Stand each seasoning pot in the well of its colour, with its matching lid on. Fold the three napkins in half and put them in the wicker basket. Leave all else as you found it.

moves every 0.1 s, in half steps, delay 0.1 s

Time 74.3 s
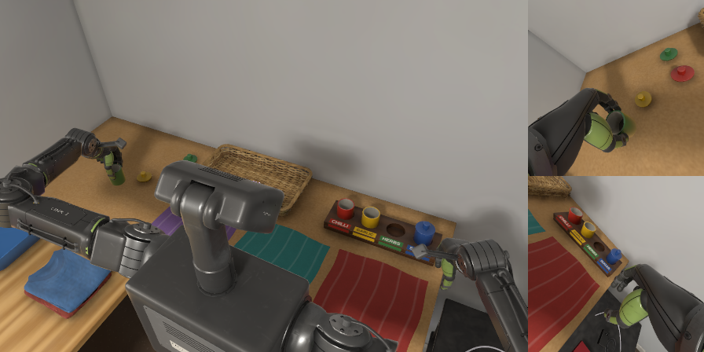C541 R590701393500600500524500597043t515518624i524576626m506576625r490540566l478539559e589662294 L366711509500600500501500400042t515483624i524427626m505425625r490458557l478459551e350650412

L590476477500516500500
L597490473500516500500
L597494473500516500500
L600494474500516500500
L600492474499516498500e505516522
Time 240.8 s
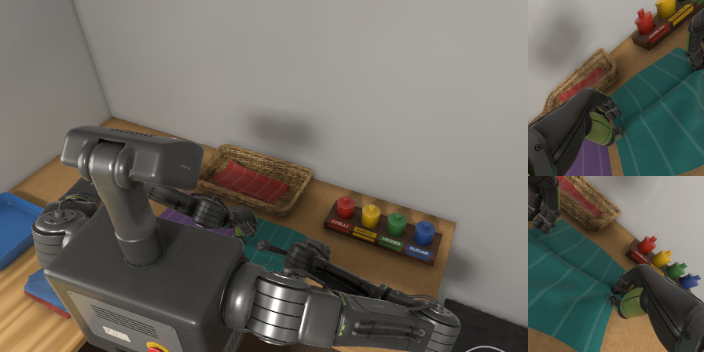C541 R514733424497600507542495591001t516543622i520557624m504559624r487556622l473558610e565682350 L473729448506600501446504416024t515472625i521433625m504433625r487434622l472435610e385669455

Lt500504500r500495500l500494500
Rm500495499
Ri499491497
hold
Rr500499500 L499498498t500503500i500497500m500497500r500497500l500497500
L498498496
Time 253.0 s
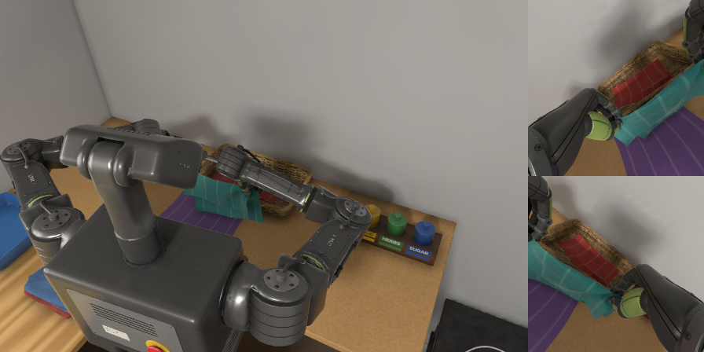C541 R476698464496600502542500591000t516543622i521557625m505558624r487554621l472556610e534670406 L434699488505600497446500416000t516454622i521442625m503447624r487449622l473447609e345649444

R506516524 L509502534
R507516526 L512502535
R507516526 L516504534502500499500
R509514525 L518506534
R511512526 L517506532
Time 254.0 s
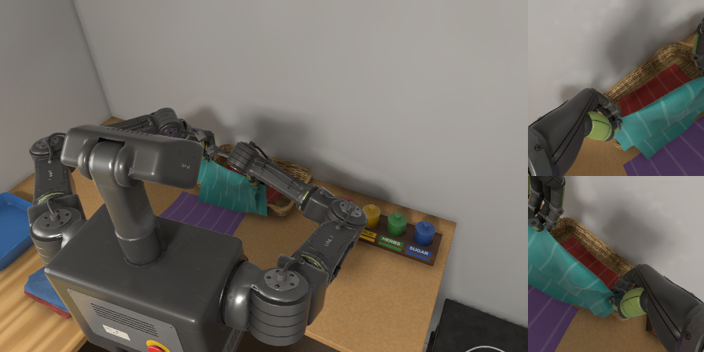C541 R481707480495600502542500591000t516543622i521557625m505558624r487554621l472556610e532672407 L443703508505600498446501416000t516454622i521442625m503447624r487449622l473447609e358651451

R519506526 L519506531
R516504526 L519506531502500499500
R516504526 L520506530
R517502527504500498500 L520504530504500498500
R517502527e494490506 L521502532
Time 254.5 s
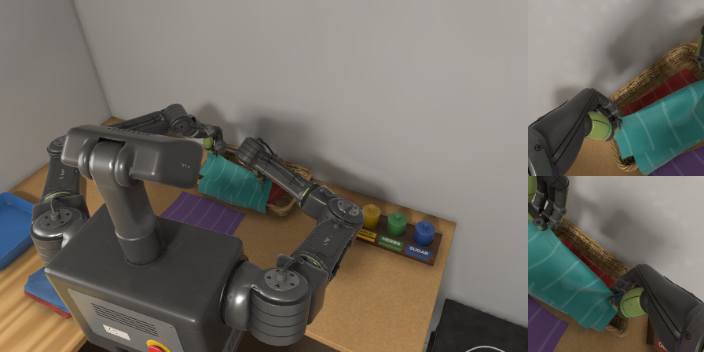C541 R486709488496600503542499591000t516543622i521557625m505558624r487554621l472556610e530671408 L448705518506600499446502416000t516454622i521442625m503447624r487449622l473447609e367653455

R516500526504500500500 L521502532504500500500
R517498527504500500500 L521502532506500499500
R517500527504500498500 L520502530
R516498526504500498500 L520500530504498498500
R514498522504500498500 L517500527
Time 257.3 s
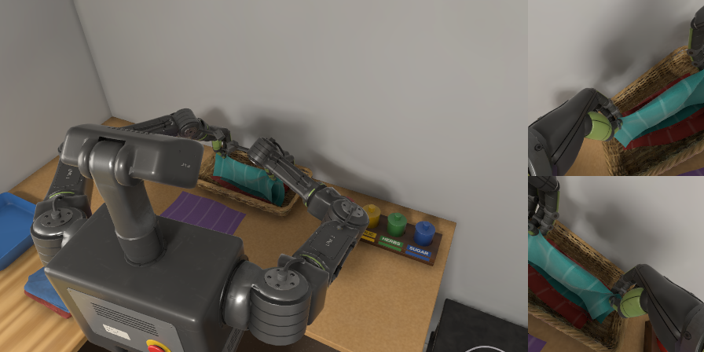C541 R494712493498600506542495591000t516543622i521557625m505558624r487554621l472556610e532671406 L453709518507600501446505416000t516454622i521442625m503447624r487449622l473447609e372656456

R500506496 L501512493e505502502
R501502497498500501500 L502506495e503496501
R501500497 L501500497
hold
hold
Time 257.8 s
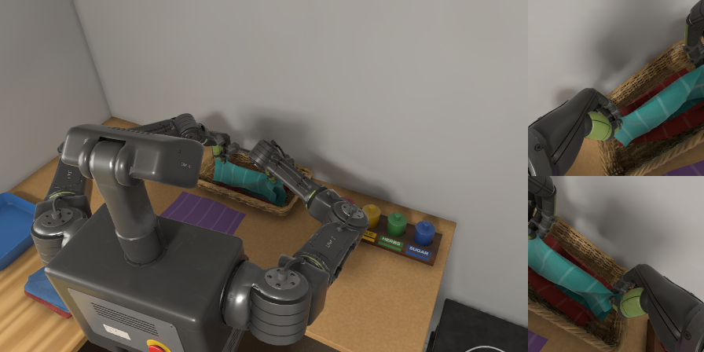C541 R494714492497600505542497591000t516543622i521557625m505558624r487554621l472556610e532672406 L453712517506600500446504416000t516454622i521442625m503447624r487449622l473447609e372656456

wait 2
R502500499 L504500498
R503502501502500499500 L504502498
R505506504 L503508501
R506508508 L503510505
R507508512 L507512510
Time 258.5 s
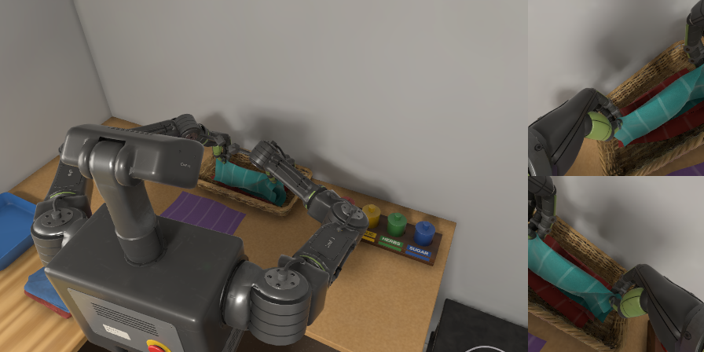C541 R494715493497600505542496591000t516543622i521557625m505558624r487554621l472556610e532673406 L453713518506600500446504416000t516454622i521442625m503447624r487449622l473447609e372656456

R508508514e492494506 L509510513
R510508515 L510508515
R511506517 L509506518501500502500
R508508516 L510508515
R510508515502500499500 L510510515
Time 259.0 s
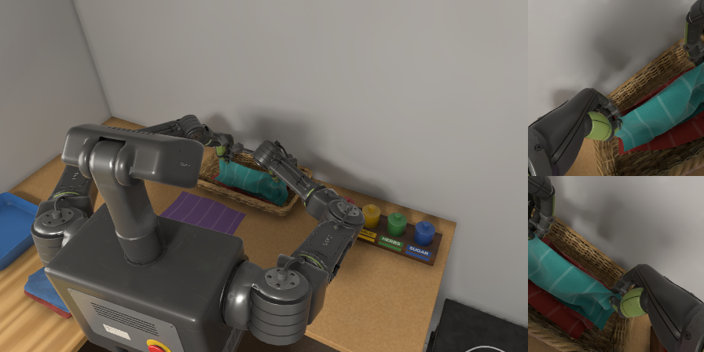C541 R497718498497600505542496591000t516543622i521557625m505558624r487554621l472556610e530672408 L456717522506600500446503416000t516454622i521442625m503447624r487449622l473447609e377658457

R509512513 L509512513502500499500
R508514511502500499500 L507512512
R507516510 L508514511502500499500
R509514509504500498500 L508514511502500499500
R506514508 L507514510
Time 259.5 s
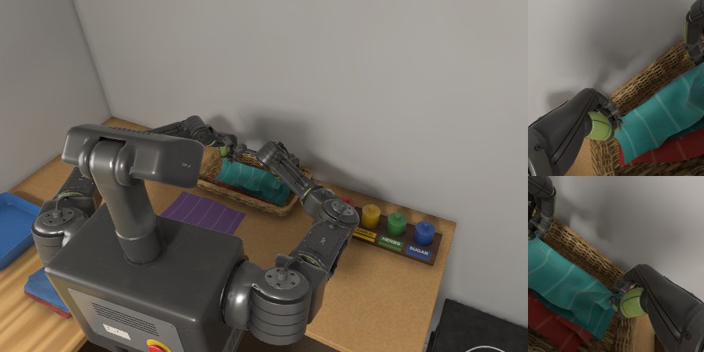C541 R499722502498600506542495591000t516543622i521557625m505558624r487554621l472556610e527673409 L458721527506600501446504416000t516454622i521442625m503447624r487449622l473447609e383661457

R506512506 L504510507
R504508503 L502506504
R503504501 L503504501
hold
hold
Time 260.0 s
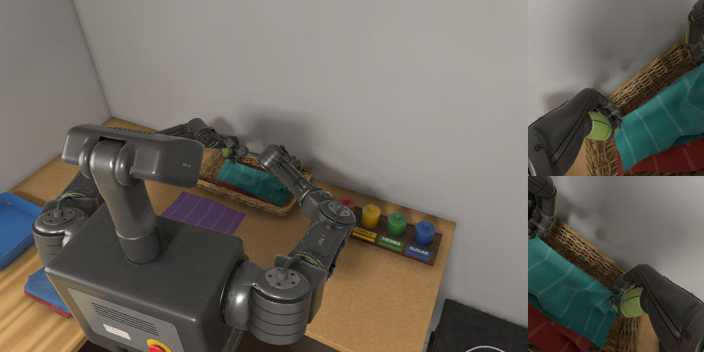C541 R500725504498600507542494591000t516543622i521557625m505558624r487554621l472556610e526674409 L459724529507600501446505416000t516454622i521442625m503447624r487449622l473447609e386663457

hold
hold
hold
L500496496
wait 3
R500496496 L500494496
R499494494499500503500 L499490494
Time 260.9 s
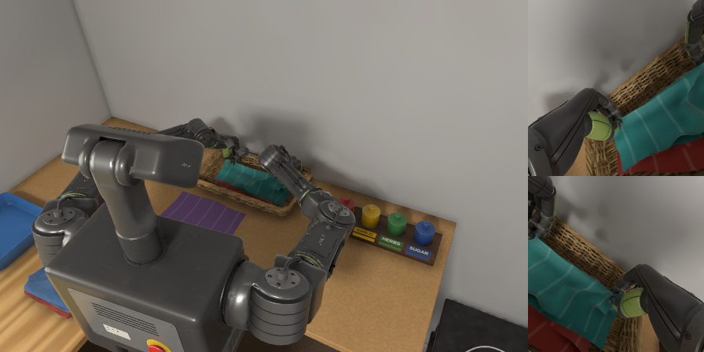C541 R500725504498600507542494591000t516543622i521557625m505558624r487554621l472556610e526674409 L459724529507600501446505416000t516454622i521442625m503447624r487449622l473447609e386663457

R498488492 L497486490
R497486490 L496480488
R494482489498500501500 L495476487
R496482488 L494474485498500501500
R495480487498500501500 L494476480
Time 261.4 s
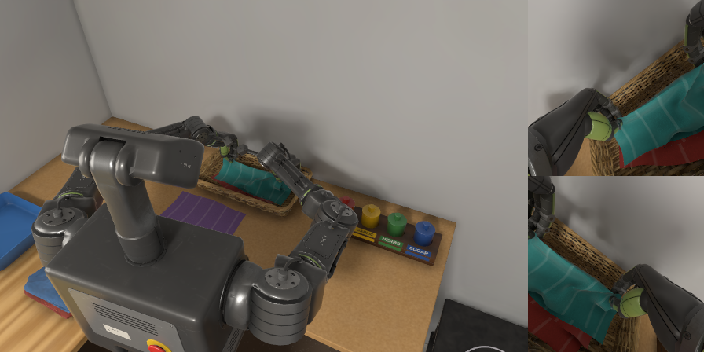C541 R499723503497600506542495591000t516543622i521557625m505558624r487554621l472556610e527674409 L458721527507600502446505416000t516454622i521442625m503447624r487449622l473447609e383661457

R494482485 L493478479
R494482485498500501500 L490482476
R494484485 L489486474e478490498
R493486483 L489488474e481490499
R494486480 L491490475e479494495
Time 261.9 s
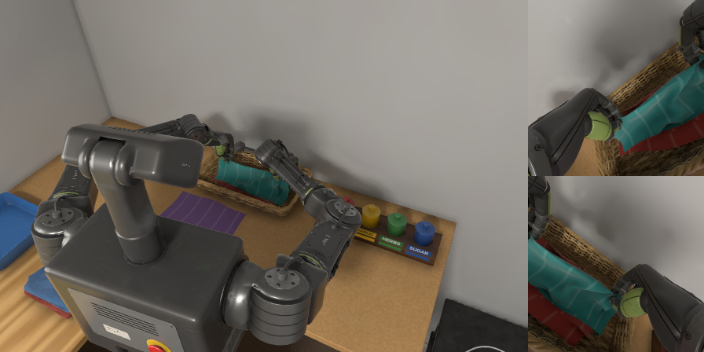C541 R497718499496600505542497591000t516543622i521557625m505558624r487554621l472556610e529672408 L455716521506600501446504416000t516454622i521442625m503447624r487449622l473447609e377658457

R494488480 L491502475e485500497
R492490481 L491512480
R493498483 L496520484
R495506487 L496522488
R497514490e502502499 L498524492
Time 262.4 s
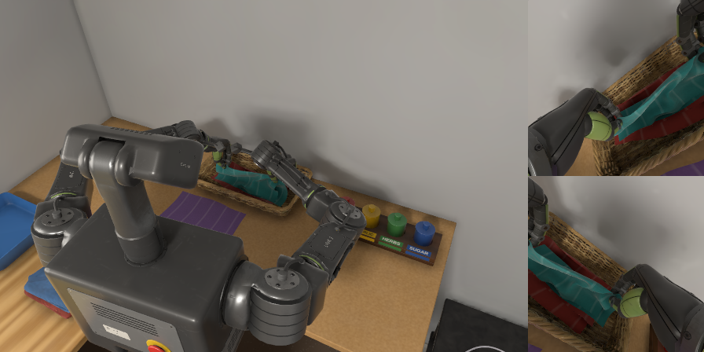C541 R495717495496600505542497591000t516543622i521557625m505558624r487554621l472556610e531673407 L453719517506600501446504416000t516454622i521442625m503447624r487449622l473447609e372658456

R499516494 L500526496
R501516497 L501524497
R502514499 L501516497
R502508499 L500512496
R502504499 L501508497
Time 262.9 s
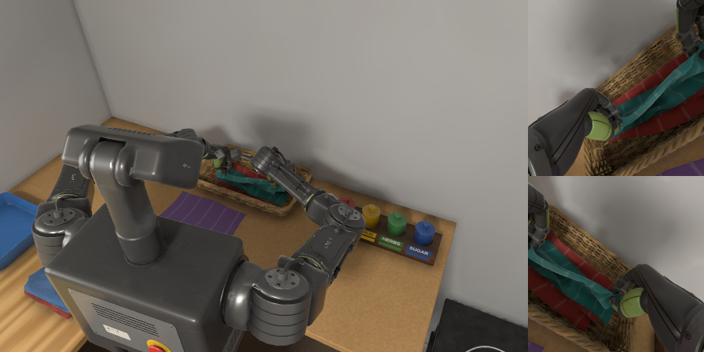C541 R495721494496600505542497591000t516543622i521557625m505558624r487554621l472556610e531674406 L452725516506600500446504416000t516454622i521442625m503447624r487449622l473447609e372662455

L501502497
hold
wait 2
L502496499
R502498499 L504496503
R504500503 L506496506
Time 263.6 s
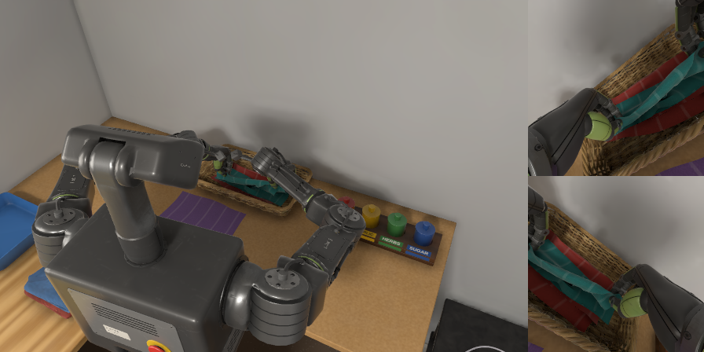C541 R495722495496600505542497591000t516543622i521557625m505558624r487554621l472556610e531675406 L452726516506600500446504416000t516454622i521442625m503447624r487449622l473447609e372662455

R506500506 L506494508
R506500508 L508494511
R507500510 L509494513
R507500510 L508494516
R506500508502500499500 L508494514
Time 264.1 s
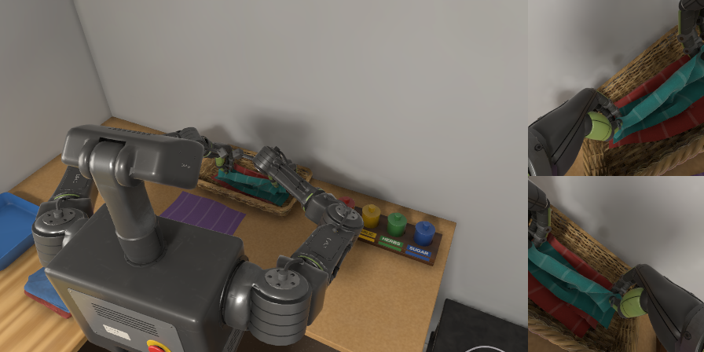C541 R496723497496600505542497591000t516543622i521557625m505558624r487554621l472556610e530674407 L454725519506600500446504416000t516454622i521442625m503447624r487449622l473447609e376662456

R506500508 L507496512
R506500506 L507496510
R505498504 L506496506
L504496503
hold
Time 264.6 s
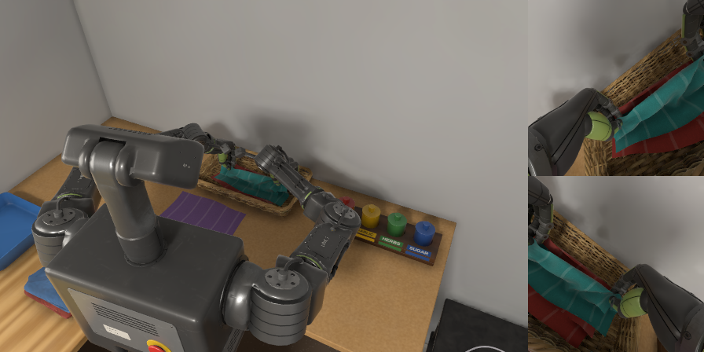C541 R497723499497600505542496591000t516543622i521557625m505558624r487554621l472556610e528674408 L456725523506600500446504416000t516454622i521442625m503447624r487449622l473447609e379663456

hold
R501498497
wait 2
L502496499
R502498499 L503496501
R504496503502500499500 L505494504
R505496504504500498500 L506492508502500499500
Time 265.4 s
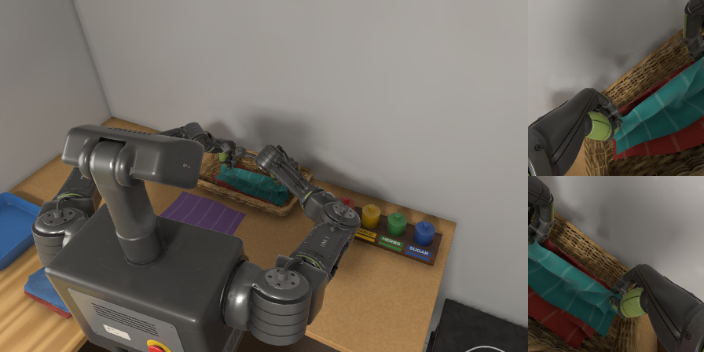C541 R498723500497600505542496591000t516543622i521557625m505558624r487554621l472556610e528674408 L456725524506600501446504416000t516454622i521442625m503447624r487449622l473447609e380663457

R506496506504500498500 L507488510504500500500
R506498508504500498500 L508488511506500499500
R506496508504500498500 L508488514
R506498506504500498500 L508488514504500498500
R506498508504500498500 L509488513505500497500
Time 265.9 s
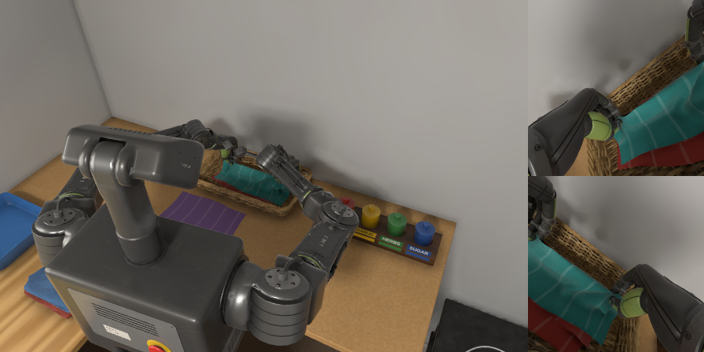C541 R499723502498600508542493591000t516543622i521557625m505558624r487554621l472556610e527674408 L458723527507600503446507416000t516454622i521442625m503447624r487449622l473447609e383662457

R506500508504500498500 L508490511505498497500
R504500507504500498500 L508494511505498497500
R503502505504500498500 L509496513505500497500e519498501
R505504504504500498500 L509502513507500496500
R505504504504500498500 L508504511507500496500
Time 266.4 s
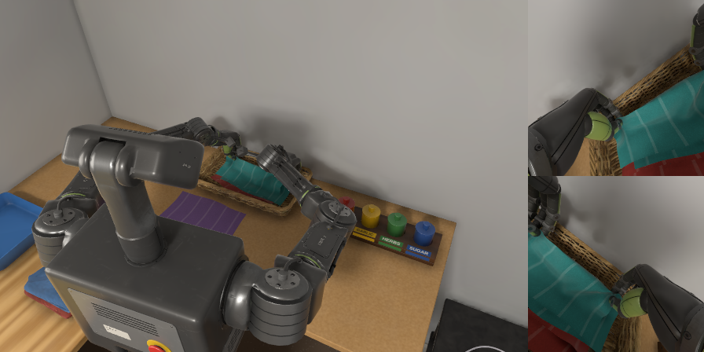C541 R500724505500599511542490590000t516543622i521557625m505558624r487554621l472556610e526674409 L460721532510599507447511416000t516454622i521442625m503447624r487449622l473447609e386662457

R504506503504500498500 L505510504505500497500
R501506502504500498500 L503510501
R502504499 L502508499502500499500
R502500499503500501500 L502504499502500499500
L501500497
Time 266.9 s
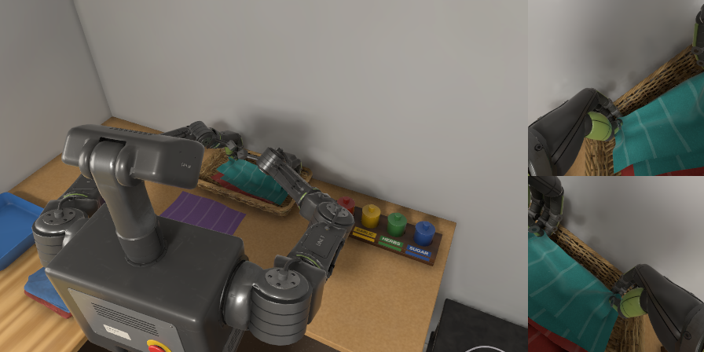C541 R501726507502599514541487590000t516543622i521557625m505558624r487554621l472556610e525675409 L462724535512599511447516417000t516454622i521442625m503447624r487449622l473447609e388664457

hold
hold
hold
R500494496e497490504 L500492496e504496500
R500480496e497476504 L500478496e504482500
R501462497e495464503 L501462497e506466499
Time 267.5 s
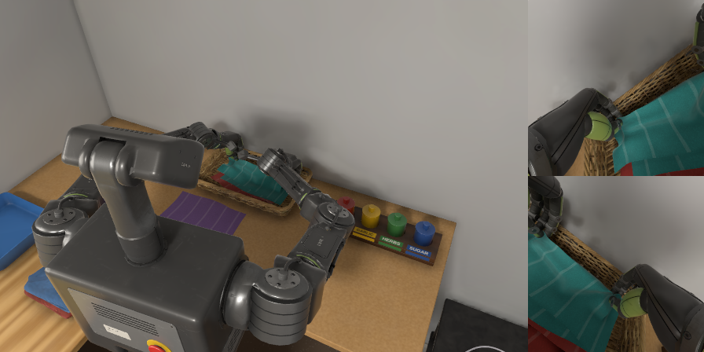C541 R501726507502599514541486590000t516543622i521557625m505558624r487554621l472556610e525675409 L462724535512599512447517417000t516454622i521442625m503447624r487449622l473447609e388664457

R501452497e495456503 L501452497e507458501
R501452497e495454503 L501452497e504456500
R501458497e495458503 L500458496e506462499
R503472496e495472503 L500472496e506474499
hold
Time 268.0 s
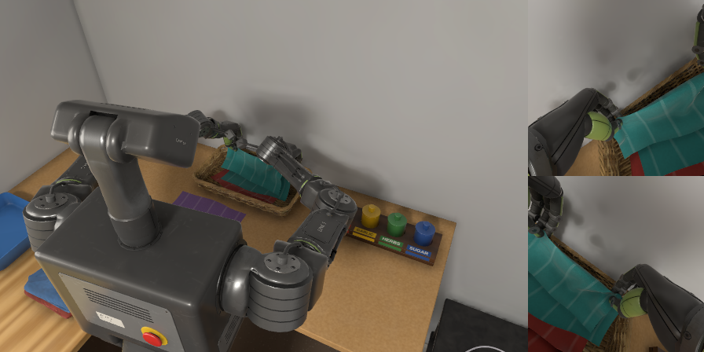C541 R501714507502599514541486590000t516543622i521557625m505558624r487554621l472556610e525663409 L462713535512599512447517417000t516454622i521442625m503447624r487449622l473447609e388653457

hold
R501496497
hold
hold
hold
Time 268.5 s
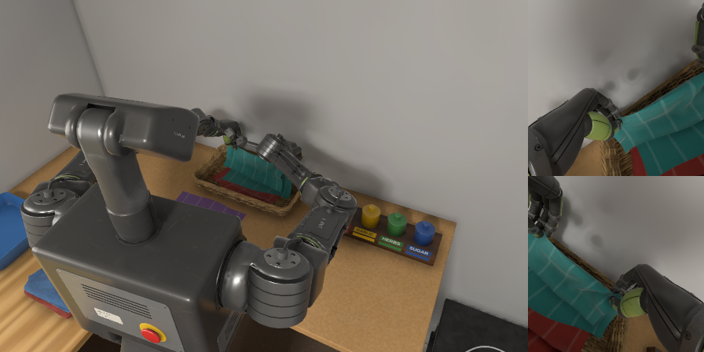C541 R501713507502599514541486590000t516543622i521557625m505558624r487554621l472556610e525662409 L462712535512599512447517417000t516454622i521442625m503447624r487449622l473447609e388652457

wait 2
R499494494 L499490494
R497490490498500501500 L498484488498500501500
R494482485 L494476480496500502500
R491474480496500502500 L490468473495500503500
R491470475495500503500 L486460469495500503500
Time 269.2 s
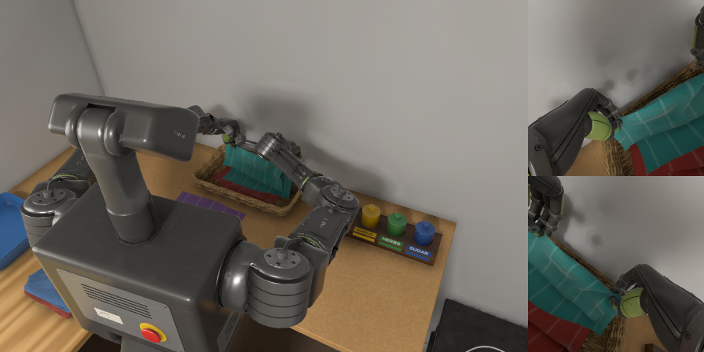C541 R500712505501599514541487590000t516543622i521557625m505558624r487554621l472556610e527662408 L461710533512599510447515417000t516454622i521442625m503447624r487449622l473447609e386650457

R490468473495500503500 L486454465493502504500
R490466473495500503500 L487452464491502505500
R492466472495500503500 L489452463493500504500
R496466471495500503500 L493452461495500503500
R496464471496500502500 L495452460495500503500
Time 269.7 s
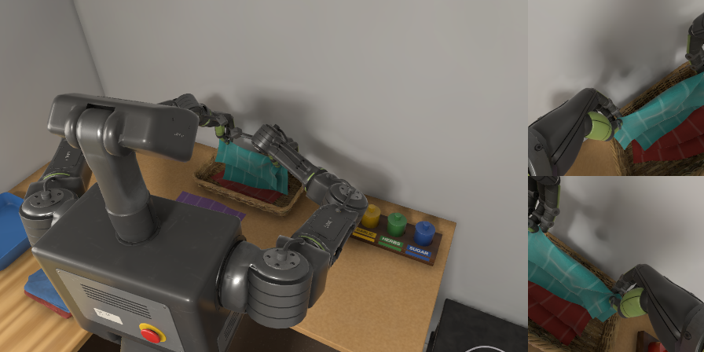C541 R497703498499600509542493591000t516543622i521557625m505558624r487554621l472556610e531660407 L457697523508600504446508416000t516454622i521442625m503447624r487449622l473447609e377644457

R498464471496500502500 L497452461e484472500
R504466469496500502500 L501456459497500504500
R510472463496500502500 L508464455
R519480458 L518472452496500502500
R527488456498500501500e537496476 L526482450
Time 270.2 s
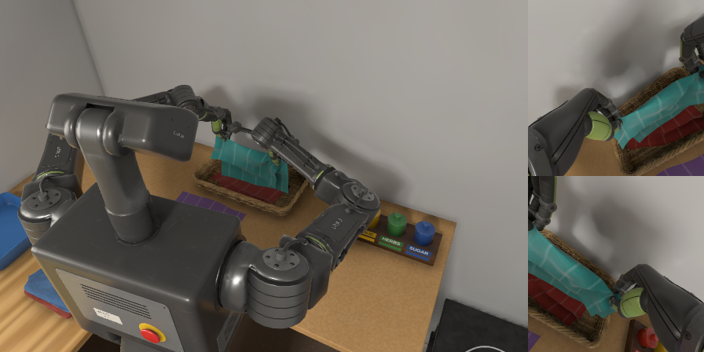C541 R498694490497600506542496591000t516543622i521557625m505558624r487554621l472556610e536657405 L457687512506600501446504416000t516454622i521442625m503447624r487449622l473447609e372638456

R532496454496500502500e541496471 L532490449
R536500453 L535498450498500501500
R536502453 L535500452
R535502452498500501500 L535500452498502501500
R534502453 L535502450498502501500
